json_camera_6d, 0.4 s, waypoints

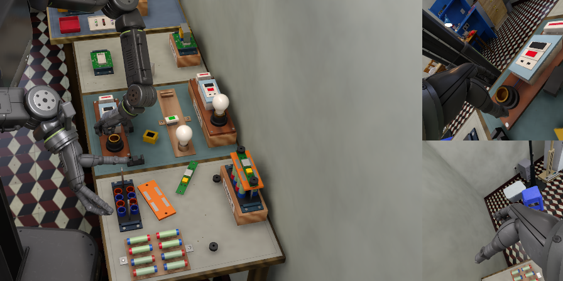R -180 83 1041, 89 33 31, -23 92 -31, 81, tips 13 -10 103, 18 89 104, 3 90 105, -11 90 102, -24 88 86. L -311 -25 1773, -6 70 71, 100 6 3, 72, tips 13 3 104, 20 -82 106, 5 -81 105, -8 -34 55, -18 -33 48. Base. Camera 1339, 6 -70 -71
{"right": {"position": [-0.180, 0.083, 1.041], "rotation": [0.387, -0.209, -0.898, -0.229, 0.922, -0.313], "gripper": 0.081, "thumb": [0.013, -0.010, 0.103], "index": [0.018, 0.089, 0.104], "middle": [0.003, 0.090, 0.105], "ring": [-0.011, 0.090, 0.102], "little": [-0.024, 0.088, 0.086]}, "left": {"position": [-0.311, -0.025, 1.773], "rotation": [0.025, -0.714, 0.700, 0.998, 0.061, 0.027], "gripper": 0.072, "thumb": [0.013, 0.003, 0.104], "index": [0.020, -0.082, 0.106], "middle": [0.005, -0.081, 0.105], "ring": [-0.008, -0.034, 0.055], "little": [-0.018, -0.033, 0.048]}, "base": [0.000, 0.000, 0.000]}

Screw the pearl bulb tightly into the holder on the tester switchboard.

{"right": {"position": [-0.180, 0.082, 1.041], "rotation": [0.387, -0.209, -0.898, -0.230, 0.921, -0.314], "gripper": 0.081, "thumb": [0.013, -0.010, 0.103], "index": [0.018, 0.089, 0.104], "middle": [0.003, 0.090, 0.105], "ring": [-0.011, 0.090, 0.102], "little": [-0.024, 0.088, 0.086]}, "left": {"position": [-0.311, -0.027, 1.773], "rotation": [-0.789, -0.471, 0.395, 0.612, -0.536, 0.582], "gripper": 0.072, "thumb": [0.013, 0.003, 0.104], "index": [0.020, -0.082, 0.105], "middle": [0.005, -0.082, 0.105], "ring": [-0.008, -0.034, 0.056], "little": [-0.018, -0.033, 0.050]}, "base": [0.000, 0.000, 0.000]}
